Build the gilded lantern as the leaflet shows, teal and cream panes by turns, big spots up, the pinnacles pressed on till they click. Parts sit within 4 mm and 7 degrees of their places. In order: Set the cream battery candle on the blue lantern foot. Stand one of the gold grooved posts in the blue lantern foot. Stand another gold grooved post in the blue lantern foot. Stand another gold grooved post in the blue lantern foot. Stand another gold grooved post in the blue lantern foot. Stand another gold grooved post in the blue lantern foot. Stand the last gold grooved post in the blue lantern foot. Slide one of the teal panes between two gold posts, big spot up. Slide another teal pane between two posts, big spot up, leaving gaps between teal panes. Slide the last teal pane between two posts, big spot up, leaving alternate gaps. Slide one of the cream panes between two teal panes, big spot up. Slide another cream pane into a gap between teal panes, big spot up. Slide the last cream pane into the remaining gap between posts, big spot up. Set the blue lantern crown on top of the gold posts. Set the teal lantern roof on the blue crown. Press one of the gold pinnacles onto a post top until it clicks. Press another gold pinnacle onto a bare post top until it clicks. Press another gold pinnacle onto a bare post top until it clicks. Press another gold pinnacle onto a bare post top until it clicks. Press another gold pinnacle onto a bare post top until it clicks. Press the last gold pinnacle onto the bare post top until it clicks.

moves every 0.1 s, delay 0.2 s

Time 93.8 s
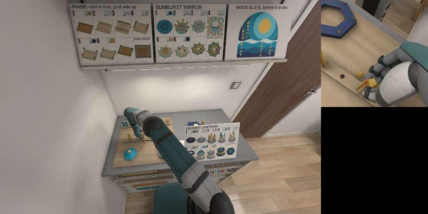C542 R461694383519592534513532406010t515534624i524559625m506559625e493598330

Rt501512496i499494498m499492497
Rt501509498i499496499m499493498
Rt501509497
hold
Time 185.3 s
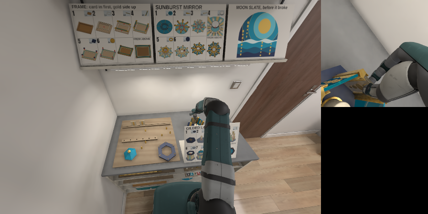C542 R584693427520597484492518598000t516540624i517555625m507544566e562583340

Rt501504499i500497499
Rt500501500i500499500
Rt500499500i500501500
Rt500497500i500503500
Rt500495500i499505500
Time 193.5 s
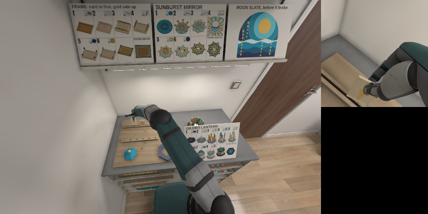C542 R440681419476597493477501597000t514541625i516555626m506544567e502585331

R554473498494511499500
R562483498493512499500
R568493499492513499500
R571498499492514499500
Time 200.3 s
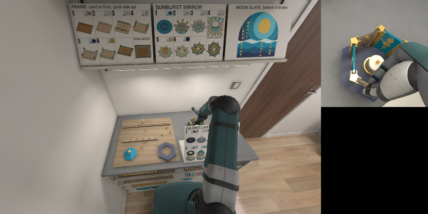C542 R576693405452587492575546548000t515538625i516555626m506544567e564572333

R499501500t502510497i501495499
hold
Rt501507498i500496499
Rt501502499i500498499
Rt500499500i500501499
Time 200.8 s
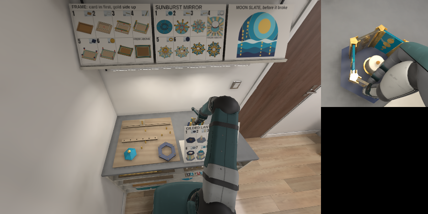C542 R576693405452587492575546548000t515538625i516555626m506544567e564572333

Rt501497500i500503500
Rt500496500i499506500
Rt501490499i499511500m500500502
Rt500492499i499509500m500498504
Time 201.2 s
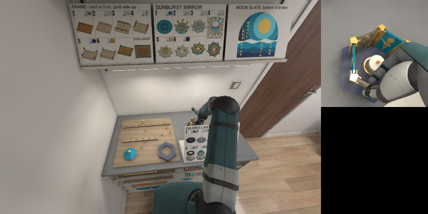C542 R576693405452587492575546548000t515535625i516557626m506544567e564572333

Rt500496499i499505500m500498504
Rm500499504
Ri500499500
hold
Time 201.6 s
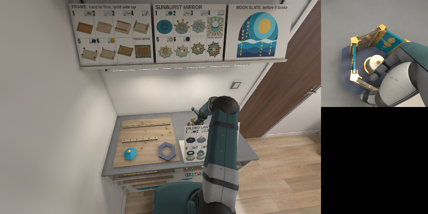C542 R576693405452587492575546548010t515529624i515565626m506542571e564572333

Rm500501502
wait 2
R500497500m500501501
R500493500
R496486500500499500500
R489480501501496499500i500498500
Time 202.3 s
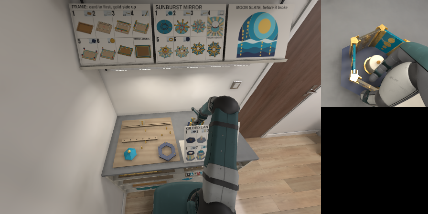C542 R576693405452587492575546548010t515529624i515565626m506543574e563571333

R476478504502492498500t500504499i500495499m500500499
R463480506503488498500t500500501i500499500m500500501
R450486507504483497500t500501500
R440491508506479496500m500500501
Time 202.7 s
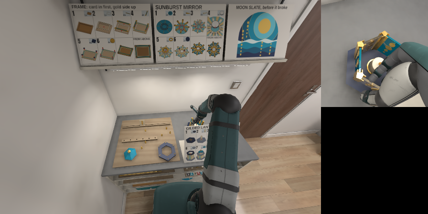C542 R567684407454588489570543557007t515531624i515562625m506543574e558565330

R434496509506478496500
R432499509506478497500
R432501509506478497500
R432501509507478497500
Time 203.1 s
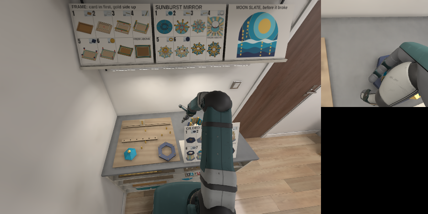C542 R545681410462591484554535577008t515530624i516563626m506543575e546563330

R432501509507479497500
R432501508507479497500
R432501508508480497500
R432501508508480498500
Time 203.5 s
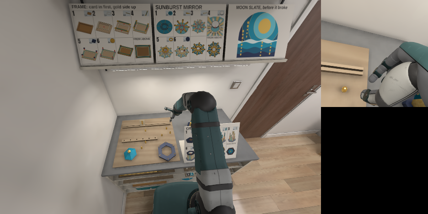C542 R517682414473595483528525593008t515530624i516563626m506543575e534566331

R431500507508480498500
R432500507508481498500
R433501507508482498500
R434501507508482498500
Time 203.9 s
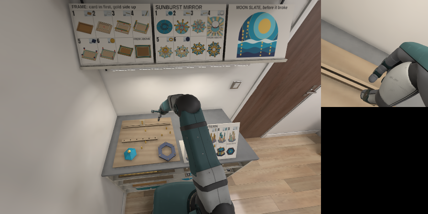C542 R490682417481597487500514599008t515530624i516563626m506543575e521571332

R440501507508484498500
R450500505507487499500
R465500503505491499500
R478500502503495500500
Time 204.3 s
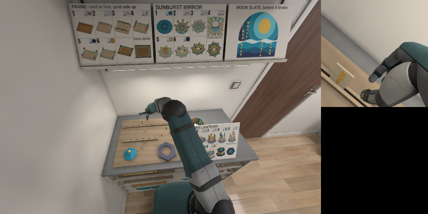C542 R465683421488599493476503597008t515530624i516563626m506543575e511579332

R489500501
hold
R500500500500500500500
hold
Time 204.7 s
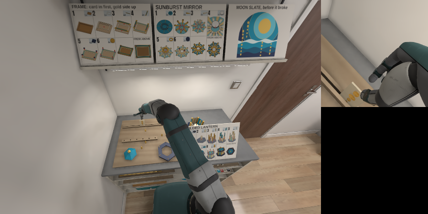C542 R456683422488599496469500595008t515530624i516563626m506543575e508581333

R500501500
R500505500
R500509501
R500516503
R500522505
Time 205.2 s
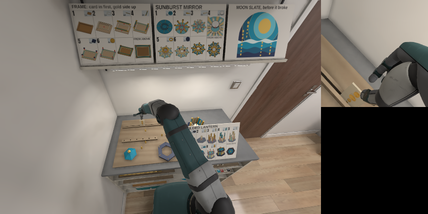C542 R456684422488599496469500595008t515530624i516563626m506543575e508583333

R501525504
R501522502t500504500i500494500
R500516500
R500510500t500504500
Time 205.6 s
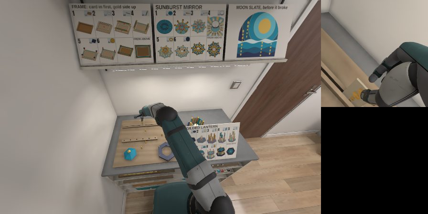C542 R456693423489599496469500595008t515530624i515563626m506543575e507590336

Rt500501500
Rt500504499i501494498m500500498
Rt500503500i501495500m500500499
Rt500503500
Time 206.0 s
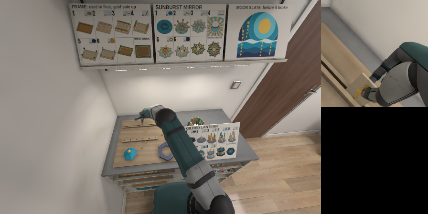C542 R456697423489599496469500595001t515534624i516557626m506543575e506592336

Rt500499501i500500501m500500501
Rt500502499i500498498m500500499
Rt500503499i500496498m500500497
Rt500506498i501495498
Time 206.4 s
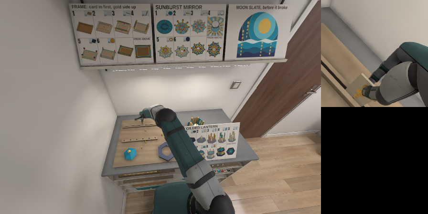C542 R456697423489599496469500595000t515536624i516554626m506543574e506592336

Rm500500497
Rt500505499m500500497
Rm500500497
Rm500500497
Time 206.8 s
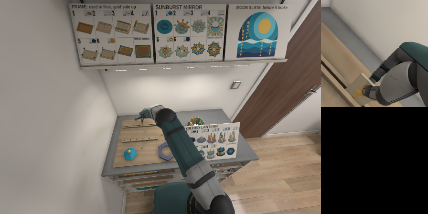C542 R456697423489599496469500595000t515537624i517553625m506543570e506592336

R500497500m500501498
R500493500
R501485500
R503479499500501500500
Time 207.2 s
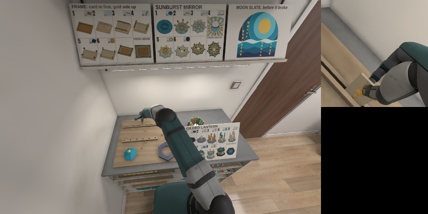C542 R456696423489599496469500595000t515537624i517553625m506544567e507591336

R512475499498504501500
R523476498496508502500
R539480496493513503500
R552485495491518504500
